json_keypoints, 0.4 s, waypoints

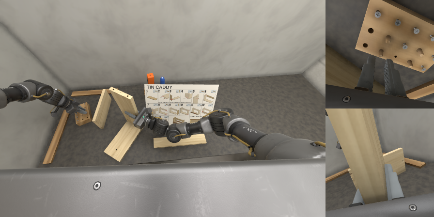R 467 181 182, 50 87 -1, 87 -50 0, 18. L 540 513 76, 15 -21 -97, 82 57 0, 17. Base. Camera 118 -2 764, 53 -2 -85, -3 -100 0
{"right": {"points": [407.3, 77.1, 182.3, 450.9, 190.4, 181.6, 483.6, 171.5, 181.5]}, "left": {"points": [521.9, 538.0, 192.0, 554.6, 523.2, 76.0, 524.5, 502.2, 76.0]}, "base": [0.0, 0.0, 0.000]}

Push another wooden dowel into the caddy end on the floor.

{"right": {"points": [407.3, 77.1, 180.9, 458.6, 186.0, 180.3, 476.1, 175.9, 180.1]}, "left": {"points": [521.8, 538.1, 174.1, 554.5, 523.4, 58.1, 524.4, 502.3, 58.1]}, "base": [-0.1, 0.0, 0.000]}
